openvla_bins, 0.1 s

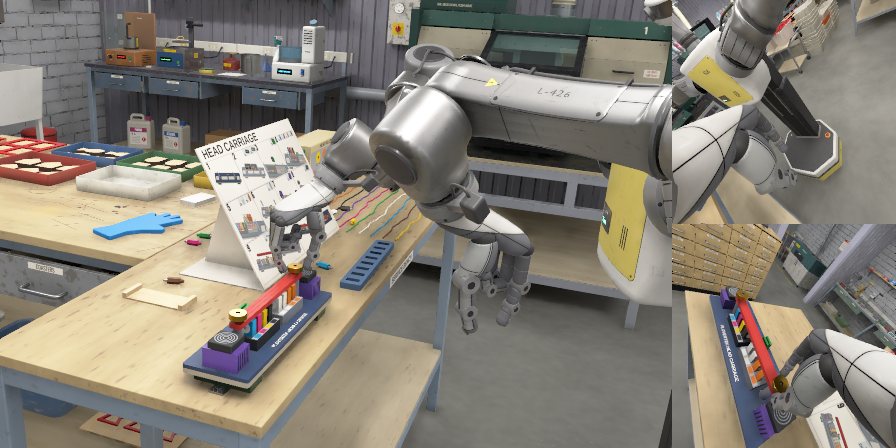R -72 70 1205, -5 95 31, -94 6 -33, 16, tips 15 28 134, 17 73 135, 7 47 81, -11 43 71. L 171 105 772, -5 95 31, -86 12 -49, 17, tips 15 -27 134, 16 -74 135, 7 -47 80, -11 -43 71. Base. Camera 551, 5 -95 -31

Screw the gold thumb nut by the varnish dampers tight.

128 128 128 128 128 128 34 129 130 128 128 126 128 128 128 128 128 128 128 128 128 128 128 128 128 42 128 128 128 128 128 128 128 128 128 128 128 128 128 128 128
